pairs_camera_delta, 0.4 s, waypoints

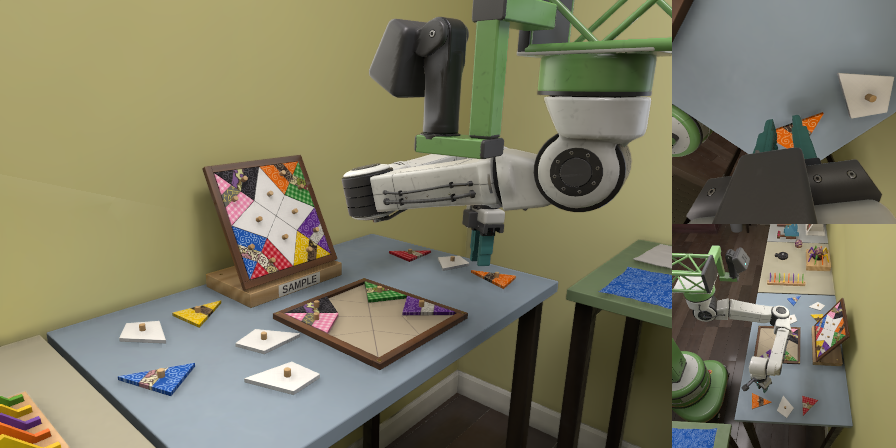R 333 79 1204, -3 97 25, -20 -26 95, 25. Base. Camera 1290, 0 -97 -26

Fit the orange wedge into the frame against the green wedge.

position x=+47 y=+8 z=+24 rotation rx=+0.3 ry=+7.8 rz=+0.6 | base forward=+0 left=+0 turn_left=+0.0
